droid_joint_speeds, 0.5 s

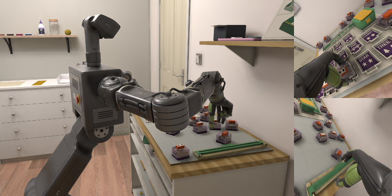R joints 104 89 -96 119 87 -61 12, 422 -356 1001, 0 -1 -100, 94 35 0, 66, tips 15 6 125, 24 87 125, 6 88 125, -10 40 66, -21 39 59. L joints 100 84 -110 111 77 -45 17, 456 380 908, 0 1 -100, -96 26 0, 47, tips 15 -14 124, 24 -76 126, 7 -76 126, -10 -43 56, -22 -42 51. Torso joints 393. Base. Camera -257 -1013 1339, 46 85 -24, 88 -48 -1

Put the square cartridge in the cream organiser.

[0.00, 0.00, 0.00, 0.00, 0.00, 0.00, 0.00, 0.31, 0.000, 0.000, 0.000, 0.000, 0.000, 0.000, 0.000, 0.000, 0.000, 0.000, 0.000, 0.000, 0.000, 0.000, 0.000, 0.00, 0.00, 0.00, 0.01, -0.01, -0.01, 0.01, 0.67, 0.000, 0.000, 0.000, 0.000, 0.000, 0.000, 0.000, 0.000, 0.000, 0.000, 0.000, 0.000, 0.000, 0.000, 0.000, 0.000, 0.000, 0.000, 0.000]
